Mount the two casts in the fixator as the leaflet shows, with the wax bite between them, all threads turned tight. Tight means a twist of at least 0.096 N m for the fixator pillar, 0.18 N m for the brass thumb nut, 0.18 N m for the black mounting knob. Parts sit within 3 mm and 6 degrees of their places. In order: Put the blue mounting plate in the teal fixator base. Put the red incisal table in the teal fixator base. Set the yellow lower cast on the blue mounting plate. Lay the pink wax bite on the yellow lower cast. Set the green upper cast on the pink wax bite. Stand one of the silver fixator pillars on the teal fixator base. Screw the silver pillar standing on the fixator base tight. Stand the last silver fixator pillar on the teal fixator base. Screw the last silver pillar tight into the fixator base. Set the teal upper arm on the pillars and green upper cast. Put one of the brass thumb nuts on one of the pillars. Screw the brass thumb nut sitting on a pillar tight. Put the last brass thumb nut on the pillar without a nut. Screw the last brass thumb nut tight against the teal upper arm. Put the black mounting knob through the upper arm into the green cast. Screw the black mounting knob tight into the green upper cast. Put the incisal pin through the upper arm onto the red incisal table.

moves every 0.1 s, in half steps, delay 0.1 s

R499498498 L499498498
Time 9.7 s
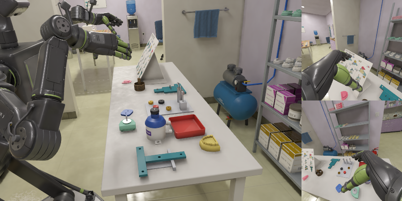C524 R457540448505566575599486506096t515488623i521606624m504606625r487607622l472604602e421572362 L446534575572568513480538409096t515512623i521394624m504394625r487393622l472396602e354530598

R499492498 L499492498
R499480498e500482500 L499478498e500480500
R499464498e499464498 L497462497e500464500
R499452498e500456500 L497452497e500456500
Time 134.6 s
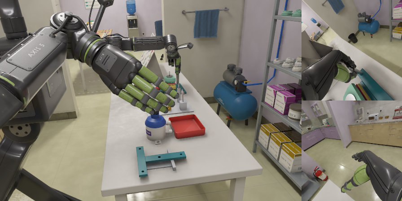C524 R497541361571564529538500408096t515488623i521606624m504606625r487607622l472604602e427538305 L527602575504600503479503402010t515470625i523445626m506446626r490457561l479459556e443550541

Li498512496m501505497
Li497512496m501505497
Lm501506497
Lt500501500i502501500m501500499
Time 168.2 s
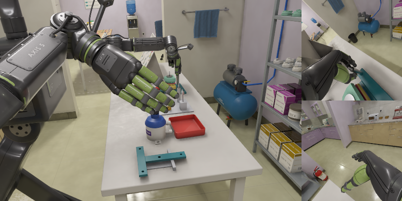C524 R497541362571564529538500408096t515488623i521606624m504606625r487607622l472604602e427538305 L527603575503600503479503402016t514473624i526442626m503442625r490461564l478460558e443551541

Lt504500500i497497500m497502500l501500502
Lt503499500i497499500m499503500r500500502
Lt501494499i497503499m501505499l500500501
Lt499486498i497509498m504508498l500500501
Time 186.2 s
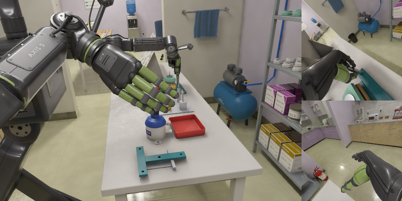C524 R497541362571564529538500408096t515488623i521606624m504606625r487607622l472604602e427538305 L527604575503600503479503402011t518470625i522443626m502447625r490461569l479460562e443551541

Lt496485496i498512496m503504498
Lm502503498
Lt495485495i500512496m501503498
Lt495484495m501503498
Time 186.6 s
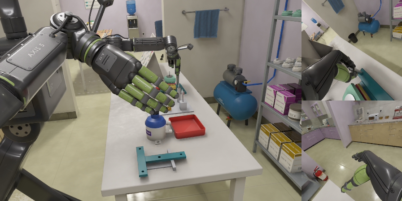C524 R497541362571564529538500408096t515488623i521606624m504606625r487607622l472604602e427538305 L527603575503600503479503402010t517470625i521444626m505447625r490461569l479460562e443551541

Lt495483495i500513496m502503498
Li500513496
Lt496482495i499513496m502504497
Li498513496m501504497
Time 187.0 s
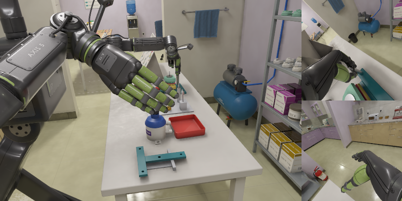C524 R496541362571564529538500408096t515488623i521606624m504606625r487607622l472604602e427538305 L527603575503600503479503402010t516470625i525446626m508445625r490461569l479460562e443551541

hold
Lt493500499i502501499m500496500
Lt493503499i504499499m499494500
Lt494504499m498495500
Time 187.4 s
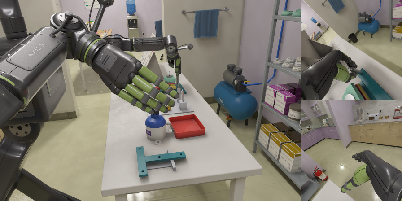C524 R497541362571564529538500408096t515488623i521606624m504606625r487607622l472604602e427538305 L527603575503600503479503402011t513471625i527447626m509442625r490461569l479460562e443551541

Lt501503500i501496500m496498500
Lt506502500i497494500m494502500
Lt508501500i494494500m494504500
Lt507499500i495496500m496505500
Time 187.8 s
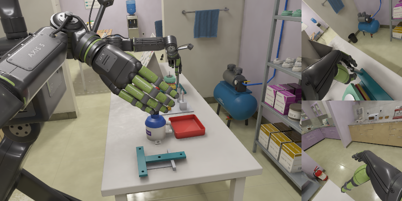C524 R497541362571564529538500408096t515488623i521606624m504606625r487607622l472604602e427538305 L527603575503600503479503402018t513474624i527442625m504440625r490461569l479460562e443551541

Lt503494499i496502500m499506499
Lt500486498i496508499m503508498
Lt499482496i497512497m504510497
Lt495485497i498512497m503505499
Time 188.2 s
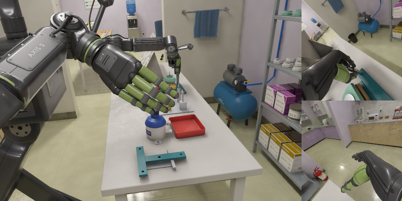C524 R497541361571564529538500408096t515488623i521606624m504606625r487607622l472604602e427538305 L527603575503600503479503402010t517470624i521443626m503447624r490461569l479460562e443551541

Lt495486496
Lt496485495m501504498
Lt496484495i500511496
Li500512496m501503498
Lm502503497
Lt496483495i499512496
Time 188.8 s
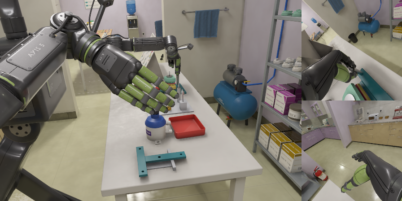C524 R497541361571564529538500408096t515488623i521606624m504606625r487607622l472604602e427538305 L527603575503600503479503402010t517470625i523444626m506446625r490461569l479460562e443551541

hold
Li499512496m501504498
Lt499485496i499509497m500505497
Lt497493498i501504498m499500499
Lt494502499i503499499m498495500
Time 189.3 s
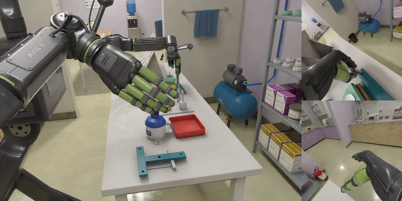C524 R497541362571564529538500408096t515488623i521606624m504606625r487607622l472604602e427538305 L527603575503600503479503402010t517470625i525446626m508445625r490461569l479460562e443551541

Lt494504500i503498500m498494501
Lt497504500m498496501
Lt501503500i500497500m498499500
Lt502501500i499498500m497501500
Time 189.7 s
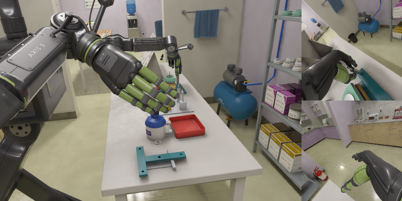C524 R497541362571564529538500408096t515488623i521606624m504606625r487607622l472604602e427538305 L527604575503600503479503402017t511473625i528444626m506439625r490461569l479460562e443551541

Lt502501500
Lt500499500i499497500m501499500
Lt502498500i498493500m502495500r500499498l500500498
Li498493500m502494500
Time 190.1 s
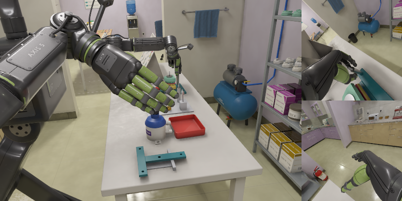C524 R497541362571564529538500408096t515488623i521606624m504606625r487607622l472604602e427538305 L527603575503600503479503402019t513475625i527442626m504440625r490461569l479460562e443551541

Lr500500498
L497498500t500493500i498508499m501504500r500500499
L497500500i498508499m501504500
L498502501t500499500i499507500m500505500
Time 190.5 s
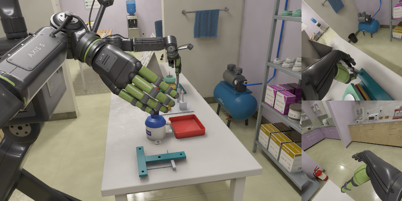C524 R497541362571564529538500408096t515488623i521606624m504606625r487607622l472604602e427538305 L527603575503600503479503402020t515472625i525437626m506435625r490460566l479460560e443551541

Li500505500m500505500
L498500501i500505500m500505500
Lm500505500
Li499501499m500505500
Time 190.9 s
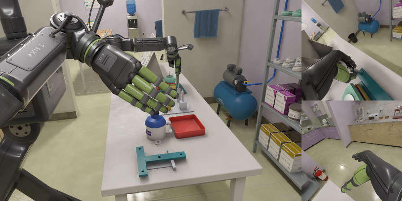C524 R497541361571564529538500408096t515488623i521606624m504606625r487607622l472604602e427538305 L527604575503600503479503402013t515472625i524445626m506442625r490460566l479460560e443551540

Lt501495499i499503499m500501500
Lt501488497i499506498m500502498r500500498l500500498
Lt502483495i498509497m500505496r500500497
Lt501486496i498508497r500500497l501500497
Lr500500497
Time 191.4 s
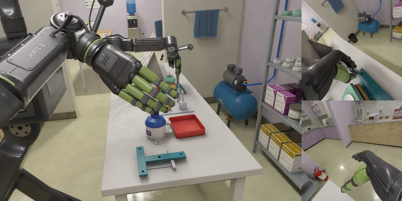C524 R497541362571564529538500408096t515488623i521606624m504606625r487607622l472604602e427538305 L527604575503600503479503402010t515470624i524446626m506444625r490460564l478460559e443551540

Lm499505498r500500497l501499498
Lr500500497l501500498
Lr500500497l500500498
hold
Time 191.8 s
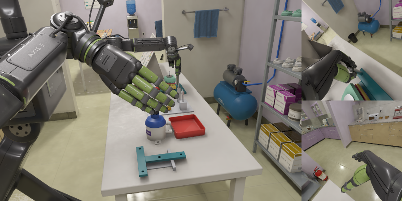C524 R497541362571564529538500408096t515488623i521606624m504606625r487607622l472604602e427538305 L527604575503600503479503402010t514470624i524446626m506444625r490460561l479460555e443551540

L497498500500502500500t502486496r500499497l500500498
L497498500500508500500t502485496i498508497m500506497l500499498
L497498500500514500500l500499498
L497498500501516502500r499499499l500499498
L497498500503516500500
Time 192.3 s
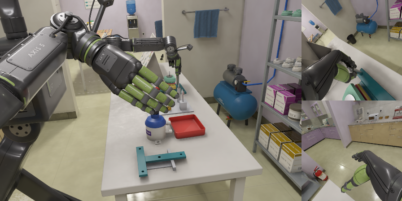C524 R497541362571564529538500408096t515488623i521606624m504606625r487607622l472604602e427538305 L527604575503600503473503404010t515470624i524446626m506444625r490459557l478459553e442551542

L497498500502516499500
L498496501500516500500t500484495i498509496r500499499l500499499
Lt499482494i497510496m500506497
Lt499480494i497511496m499507497r500498499
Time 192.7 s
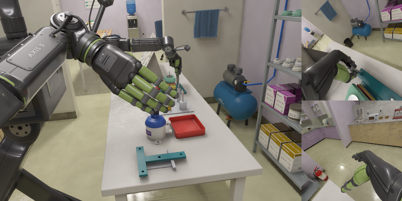C524 R497541362571564529538500408096t515488623i521606624m504606625r487607622l472604602e427538305 L527604575503600503462504408009t516470624i524446626m506445625r490458557l478458551e439552545

Lt499479493
hold
L496498501500502500500t500476491i497513494m500509495
L496498501500508500500t500473490i496514494m500510495
L497498503500512500500t500473489m500511494
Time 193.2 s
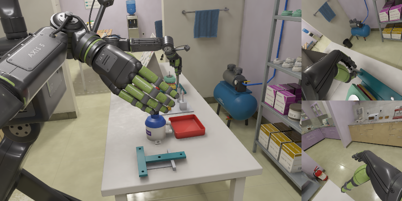C524 R497541361571564529538500408096t515488623i521606624m504606625r487607622l472604602e427538305 L527604575503600503460504408008t516469624i525447626m505445625r490457556l478458551e438552545

L497496503500514500500
L497496503503516500500
L497496503502516499500
L497496503500514500500
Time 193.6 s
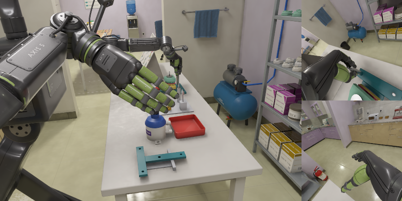C524 R497541361571564529538500408096t515488623i521606624m504606625r487607622l472604602e427538305 L527604575503600503451504413008t517469624i524446626m506445625r490457556l478458551e436552547

Lt497474490i497516493
hold
hold
L497496503500506500500t496473489i494510495
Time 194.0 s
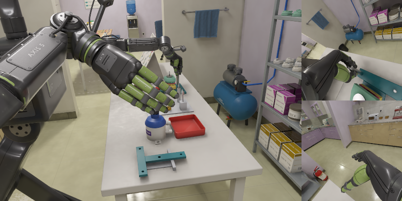C524 R497541361571564529538500408096t515488623i521606624m504606625r487607622l472604602e427538305 L527604575503600503446504416006t518468624i527449625m506445625r490457556l478458551e435552548

L497496503500512500500
Lt495473489
Li495513494
hold
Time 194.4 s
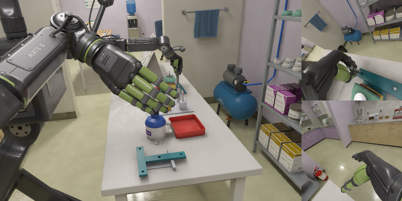C524 R497541361571564529538500408096t515488623i521606624m504606625r487607622l472604602e427538305 L527604575503600503442504419007t518468624i526447625m506445625r490457556l478458551e434552549

hold
L498496504502508499500
L498496504502514499500t494473489i494511495
L498496504500514500500
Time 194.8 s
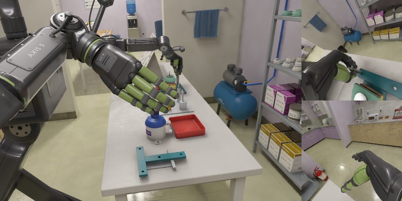C524 R497541361571564529538500408096t515488623i521606624m504606625r487607622l472604602e427538305 L527604575503600503440504420006t518468624i527449625m506445625r490457556l478458551e434552549

L498496504500514500500
hold
Lt493474489i495513494
hold
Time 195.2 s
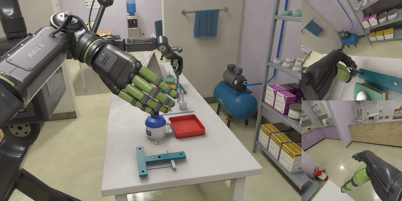C524 R497541361571564529538500408096t515488623i521606624m504606625r487607622l472604602e427538305 L527604575503600503433504426006t518468624i526448625m505445625r490457556l478458551e432552550

hold
L497496505500506500500
L497496505500510500500t492474489
L497496505499508498500
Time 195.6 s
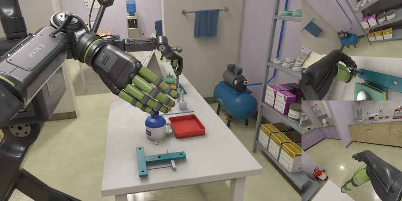C524 R497541361571564529538500408096t515488623i521606624m504606625r487607622l472604602e427538305 L527604575503600503431504428006t518468624i526448625m505445625r490457556l478458551e432553551

hold
hold
L498496504500506500500t491474489
L498496504502510499500
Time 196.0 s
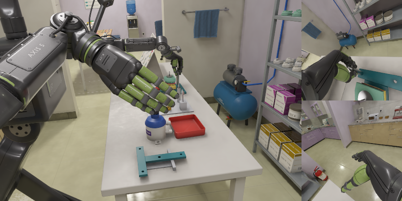C524 R497541361571564529538500408096t515488623i521606624m504606625r487607622l472604602e427538305 L527604575503600503429504429006t518468624i526448625m505445625r490457556l478458551e431553551

L498496504502508499500
hold
Lt490474489
hold
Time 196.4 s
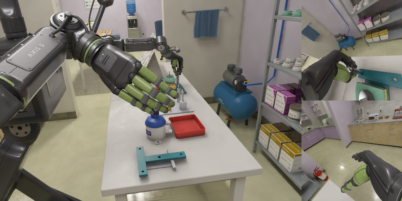C524 R497541361571564529538500408096t515488623i521606624m504606625r487607622l472604602e427538305 L527604574503600503426505433006t518468624i526448625m505445625r490457556l478458551e430553552

L498498501500500500500
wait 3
Lt492478491i495511495m500510495
Lt496491497i498505498m500504498
Lt500501500i500499500m500499500
Lt500503500i501497500m500497500
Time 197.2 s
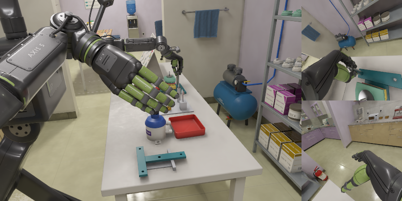C524 R497541361571564529538500408096t515488623i521606624m504606625r487607622l472604602e427538305 L527604574503600504427505432007t517468624i525447625m505445625r490457556l478458551e431553551

Lt499504500i501495500m500495500
Lt498509500i500485500m500488500r500502504l500502503
Lt497509500i499486500m501490500r500501503l500501503
Lt498503500i498491500r500502507l501503504
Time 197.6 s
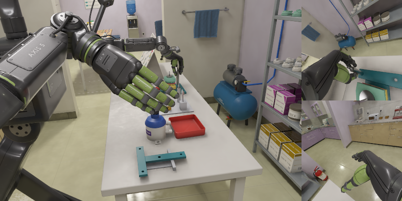C524 R497541362571564529538500408096t515488623i521606624m504606625r487607622l472604602e427538305 L527604575503600503426505432019t517474624i527441625m505438625r490457557l478458551e431553552

Lt499498500i498498500r500500504l501501505
Lt500496500r500500504l500500503
Li499500500r500500502l500500503
Lr500500502
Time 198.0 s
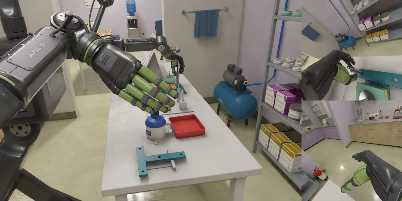C524 R497541362571564529538500408096t515488623i521606624m504606625r487607622l472604602e427538305 L527604575503600503426505432029t515476624i524432625m506432625r490458563l478460557e431553552

Ll501501502
L497496500t500503500i500497500m500497500r500501501
L497478500r500501501
L496454501
L494430487505500491500
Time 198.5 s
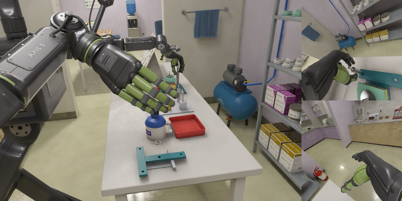C524 R497541362571564529538500408096t515488623i521606624m504606625r487607622l472604602e427538305 L527601575503600503426505433033t515477624i524429625m506429625r490459565l479461559e430552552

L491414466511498478500
L488414443513498472500
L486422429515496467500
L488438418512496464500
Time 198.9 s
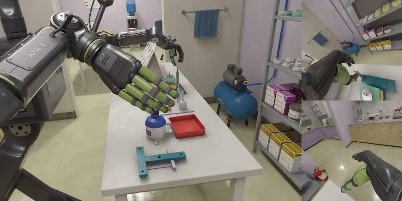C524 R496541362571564529538500408096t515488623i521606624m504606625r487607622l472604602e427538305 L526584566520597512430523433034t515478624i524429625m506429625r490460566l479461559e424549556

L490454411509498467500e489500506
L490472405502500478500
L493486405494500492500
L495500407488498510500
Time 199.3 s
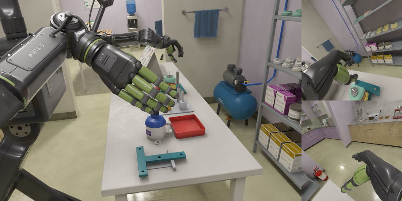C524 R497541362571564529538500408096t515488623i521606624m504606625r487607622l472604602e427538305 L525575546540590517437540433034t515478624i524429625m506429625r490460566l479461559e421549558

L497510410484498525500
L500522413482498532500e565490456
L500534418484498534500
L498546424488498536500
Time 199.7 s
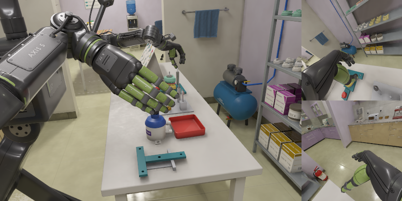C524 R497541361571564529538500408096t515488623i521606624m504606625r487607622l472604602e427538305 L524579526522597506433520428034t515478624i524429625m506429625r490460566l479461559e433549551

L499556432489498537500
L499556454492498525500
L499552483498500510500
L497534500500500503500
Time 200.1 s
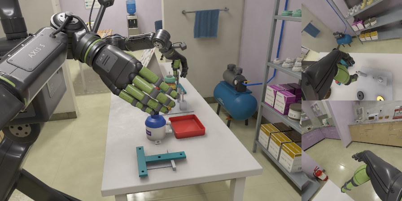C524 R497541361571564529538500408096t515488623i521606624m504606625r487607622l472604602e427538305 L524591514501600500432500426034t515478624i524429625m506429625r490460566l479461559e443551540

hold
hold
hold
L497510503
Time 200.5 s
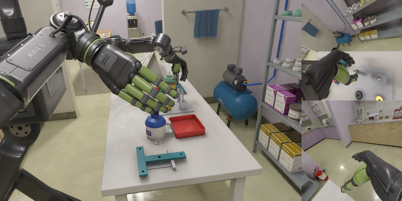C524 R496541361571564529538500408096t515488623i521606624m504606625r487607622l472604602e427538305 L524594514500600500432500426034t515478624i524429625m506429625r490460566l479461559e444553540

L497524505
L497536505
L497542505e494514502
L495538504
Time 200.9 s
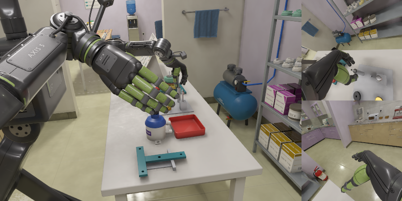C524 R497541361571564529538500408096t515488623i521606624m504606625r487607622l472604602e427538305 L523600514500600500432500426034t515478624i524429625m506429625r490460566l479461559e443555540

L497528503
L498514501
hold
hold
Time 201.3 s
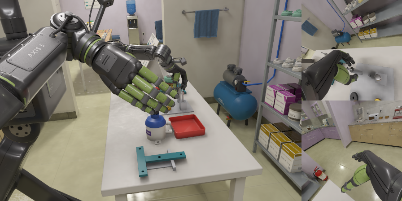C524 R497541361571564529538500408096t515488623i521606624m504606625r487607622l472604602e427538305 L523606515500600500432500426034t515478624i524429625m506429625r490460566l479461559e442558540

hold
Lt500494500i500505500m500504500
hold
Lt500495500i500505500m500504500
Lt500496500i500505500m500504500
Lt500496500i500505500m500504500
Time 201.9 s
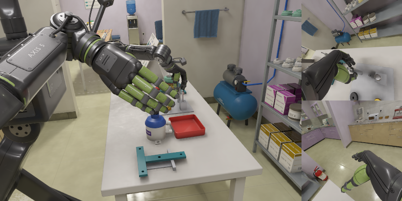C524 R497541361571564529538500408096t515488623i521606624m504606625r487607622l472604602e427538305 L523606515500600500432500426024t515473624i524434625m506433625r490460566l479461559e442558540

Lt500496500i500505500m500504500
Lt500496500i500505500m500504500
Lt500496500i500505500m500504500
Lt500495500i500506500m500504500
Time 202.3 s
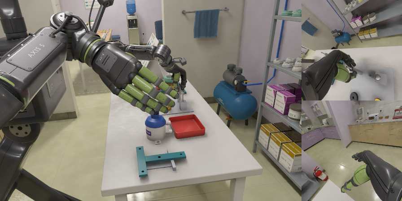C524 R497541361571564529538500408096t515488623i521606624m504606625r487607622l472604602e427538305 L523606515500600500432500426015t515468625i524440626m506438625r490460566l479461559e442558540

Lt499500500i500506500m500499500
Lt500495498i499502499m500501499
Lt501489496i498503498m500504498r500500498l500499498
Lt502486496m500505498r500500497l501500497
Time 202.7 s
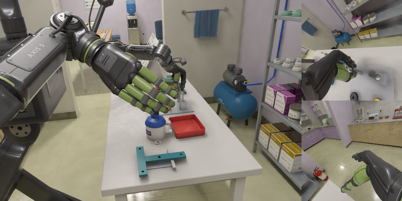C524 R497541361571564529538500408096t515488623i521606624m504606625r487607622l472604602e427538305 L523606515500600500432500426012t515468625i524444626m506439625r490460566l479461559e442558540

Lt502489497i499505498l501500497
Lt501490497r500500497l501499497
Li499506498m500506498r500500497l501500498
Lt501490497l500500498
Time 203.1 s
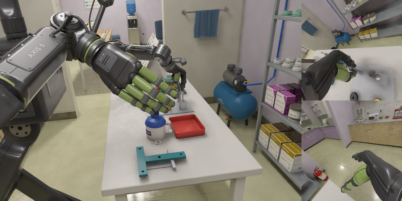C524 R497541361571564529538500408096t515488623i521606624m504606625r487607622l472604602e427538305 L523606515500600500432500426010t515466624i524443625m506439625r490460562l479461556e442558540

Lt501489497r500500497l500500498
Ll500500498
L497492500r500499497l500499498
L497482500t501488496i499506498
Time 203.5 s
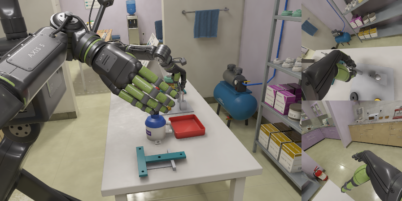C524 R497541361571564529538500408096t515488623i521606624m504606625r487607622l472604602e427538305 L523606515500600500432500426010t515466624i524443625m506439625r490460558l479461553e442558540

L498470504500498497500m499507497l500499499
L500460510500496497500t501487496r499499499l500499499
L504458530500492500500
L509466559500486500500t502486495i498507497m500508497r500499499l500499499
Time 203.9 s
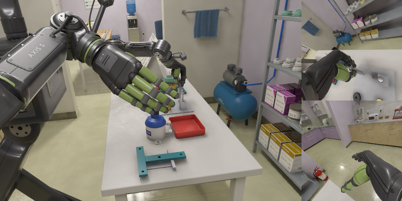C524 R497541361571564529538500408096t515488623i521606624m504606625r487607622l472604602e427538305 L523599516501600500434501425009t515465624i524443625m506439625r490458557l478459551e442556540

L515472583500482500500t502485495i498508497r500498499
L517474594500480500500e498478507
L516478597499478498500e501476504
L515484596499478498500
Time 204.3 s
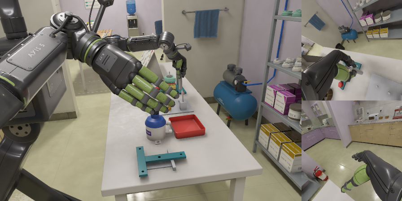C524 R497541362571564529538500408096t515488623i521606624m504606625r487607622l472604602e427538305 L527594535500600500445500416009t515465624i524444625m506439625r490457556l478458551e442552542

L511504571500482500500
L505528535
L502532509
L498516501
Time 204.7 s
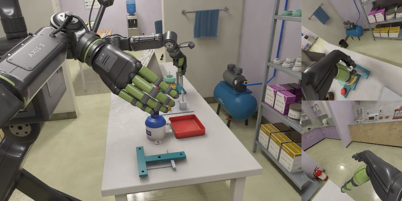C524 R497541362571564529538500408096t515488623i521606624m504606625r487607622l472604602e427538305 L530597547500600500454500411009t515465624i524444625m506439625r490457556l478458550e442551542

hold
hold
hold
L501498489508500501500
